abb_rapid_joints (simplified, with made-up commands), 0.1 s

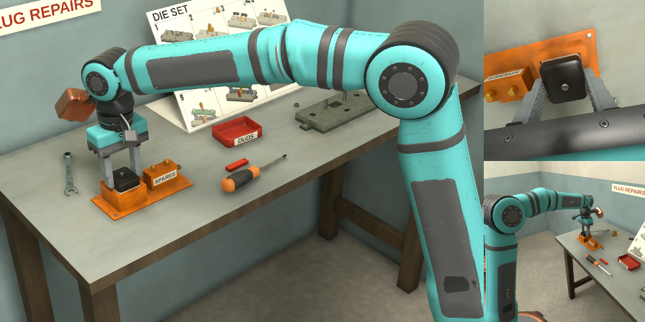R joints -33 15 92 0 73 25, 679 398 63, 0 0 -100, -14 99 0, 51. Base. Camera -375 789 801, 71 -46 -54, -54 -84 0
MoveAbsJ [-32.8,14.6,92.0,0.0,73.3,24.9], v10, fine, tool0;
g_MoveTo 51.0;
Set_base [0.0,0.0,0.0];

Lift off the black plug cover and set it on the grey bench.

MoveAbsJ [-32.8,14.6,91.9,-0.1,73.4,25.0], v10, fine, tool0;
g_MoveTo 49.0;
Set_base [0.0,0.1,0.0];
